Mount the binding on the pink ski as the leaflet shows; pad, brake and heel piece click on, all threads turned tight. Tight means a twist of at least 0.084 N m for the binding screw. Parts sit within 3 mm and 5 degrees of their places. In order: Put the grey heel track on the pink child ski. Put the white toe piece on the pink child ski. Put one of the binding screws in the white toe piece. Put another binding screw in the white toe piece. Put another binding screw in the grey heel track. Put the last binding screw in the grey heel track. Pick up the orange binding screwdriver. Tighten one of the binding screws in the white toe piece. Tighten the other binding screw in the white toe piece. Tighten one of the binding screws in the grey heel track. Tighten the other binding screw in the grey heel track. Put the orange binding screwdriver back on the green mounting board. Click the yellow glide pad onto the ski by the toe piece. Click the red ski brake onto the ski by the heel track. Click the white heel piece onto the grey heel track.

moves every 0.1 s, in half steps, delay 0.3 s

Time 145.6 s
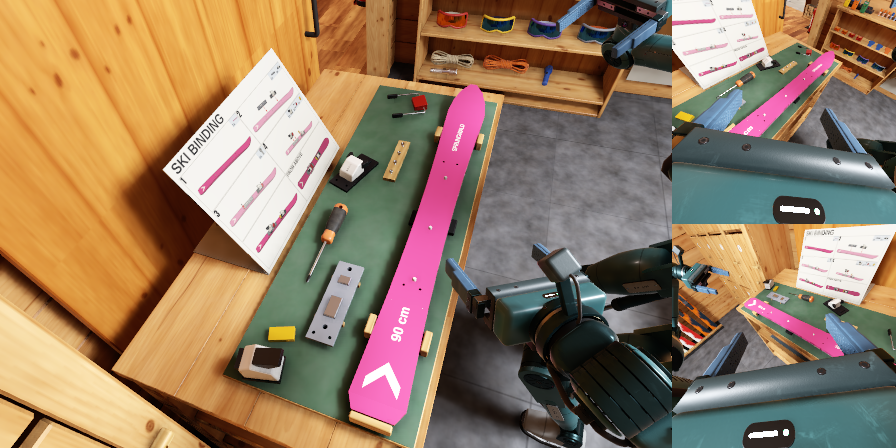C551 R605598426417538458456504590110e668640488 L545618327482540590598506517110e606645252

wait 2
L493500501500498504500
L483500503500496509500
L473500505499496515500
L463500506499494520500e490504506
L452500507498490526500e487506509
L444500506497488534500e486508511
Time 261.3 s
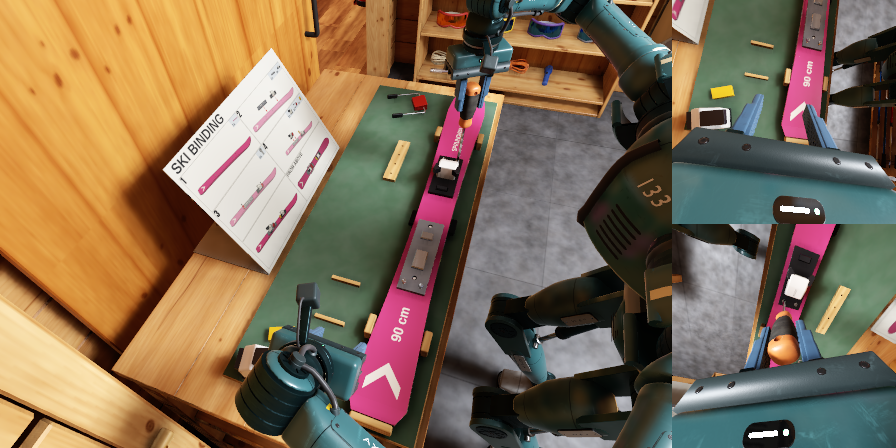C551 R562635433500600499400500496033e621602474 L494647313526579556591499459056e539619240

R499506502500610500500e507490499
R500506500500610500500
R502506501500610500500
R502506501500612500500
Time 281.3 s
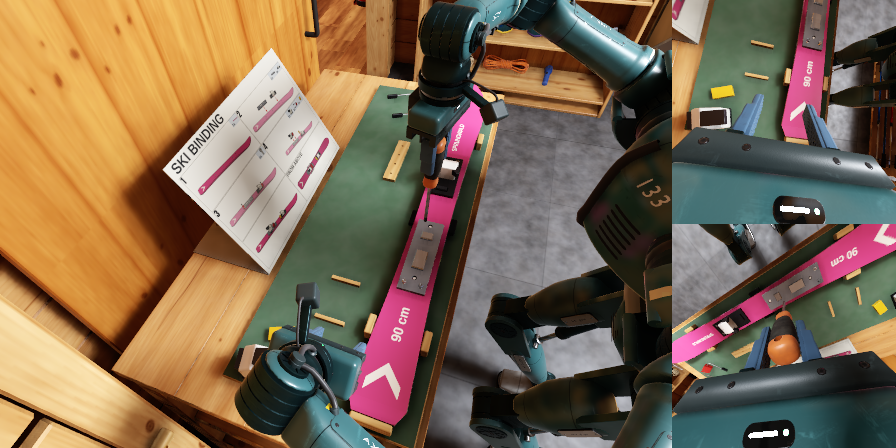C551 R532619372502600500441501419033e577582434 L493647313526579556591499459056e539619240

R470550443499480502500
R483552471499488502500
R493542492
R500524500500500500500
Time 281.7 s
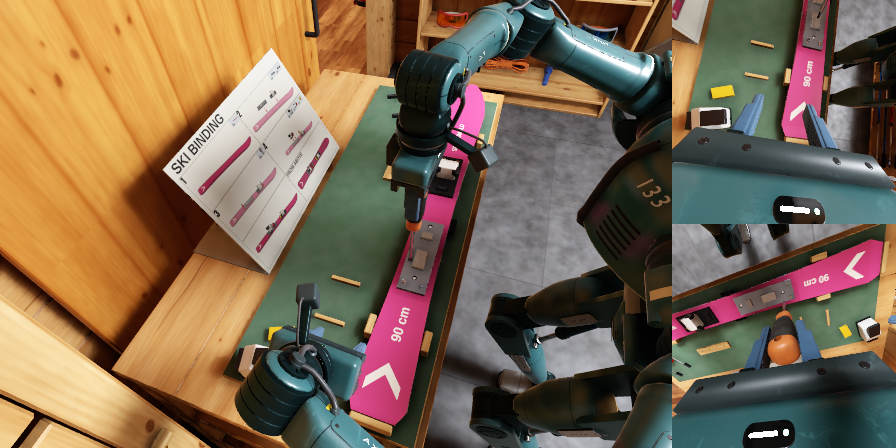C551 R524625354501600500458500409033e568584414 L493647313526579556591499459056e539619240

hold
hold
R499500502
R500500504498498499500
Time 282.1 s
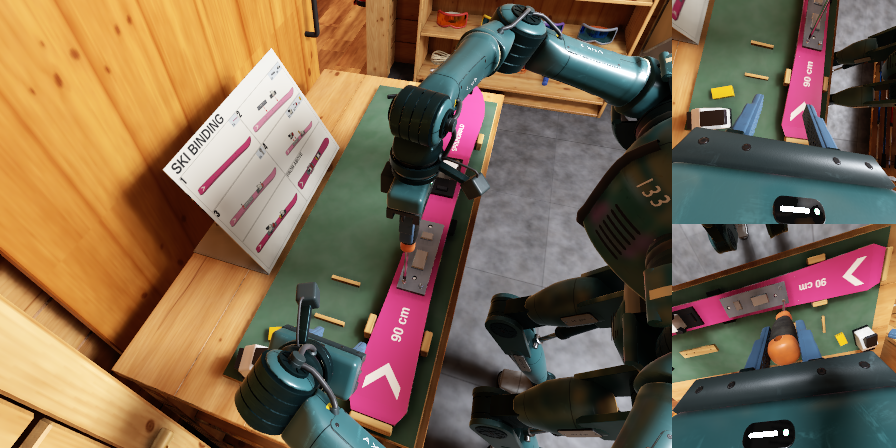C551 R522633352501600499461500408033e566589412 L493647313526579556591499459056e539619240

R500502504
R500506500
R500510500
R500512500500508500500
R500508500500546500500
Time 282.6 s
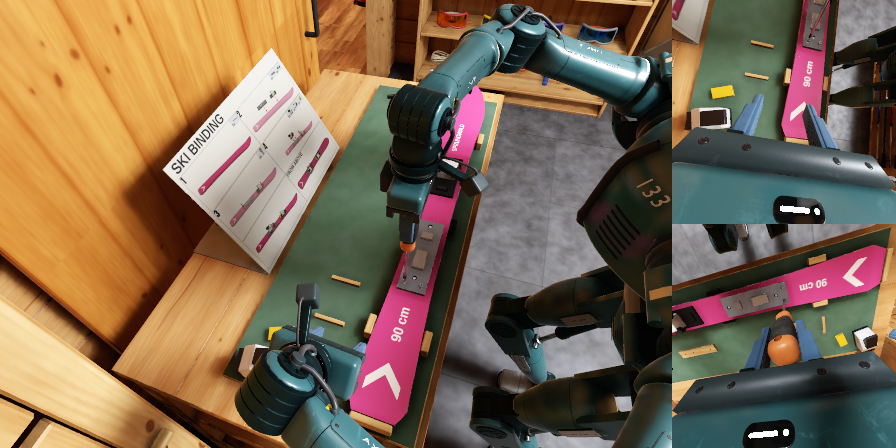C551 R522633352502600498462499408033e566589412 L493647313526579556591499459056e539619240

R500506500500580500500
R498504499501562498500
hold
R500504500
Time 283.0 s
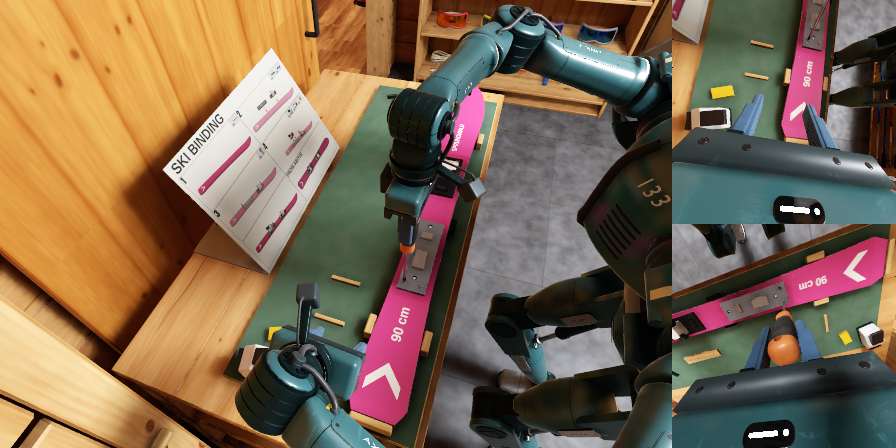C551 R522634352501600498449499414033e566590413 L494647313526579556591499459056e539619240

hold
R500504500500508500500
R500504500500544500500
R500504500500584500500
